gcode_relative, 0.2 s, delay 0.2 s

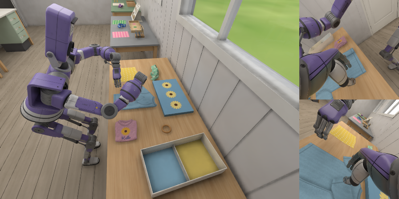R 568 12 105, 1 0 -100, 7 100 0, 30, tips 15 24 124, 21 69 125, 4 69 126, -13 70 122. L 402 128 97, 0 0 -100, -1 100 0, 36, tips 15 -21 124, 21 -72 125, 4 -73 125, -13 -73 122. Base. Camera 472 -837 841, 16 70 -70, 98 -19 4

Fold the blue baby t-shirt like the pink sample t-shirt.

T1 G91 G1 X-31.7 Y-2.2 Z-1.5 A-0.1 B-0.1 C0.7 S29.7
T2 G91 G1 X25.7 Y16.5 Z-1.2 A-0.3 B-0.1 C0.7 S36.5
